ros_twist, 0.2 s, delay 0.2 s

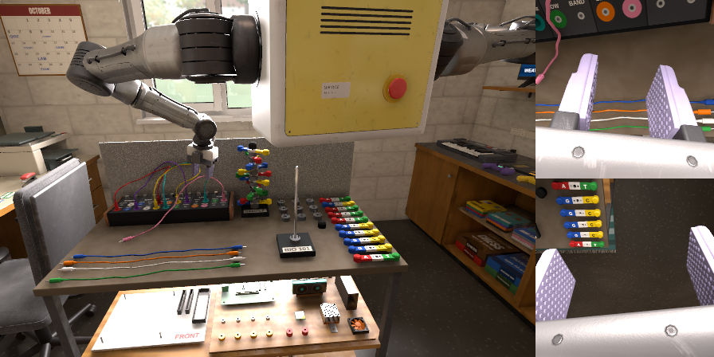R 366 -420 471, 0 0 -100, 0 -100 0, 94. L 449 266 195, 15 11 -98, -51 -84 -17, 42. Camera -514 268 528, 91 -23 -36, -25 -97 -1

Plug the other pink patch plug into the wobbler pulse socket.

right_twist: {linear: {x: 0.000, y: 0.000, z: 0.000}, angular: {x: 0.00, y: 0.00, z: 0.00}}
right_gripper: {position: 0.094}
left_twist: {linear: {x: -0.035, y: 0.143, z: -0.049}, angular: {x: 0.43, y: 0.44, z: -0.32}}
left_gripper: {position: 0.042}
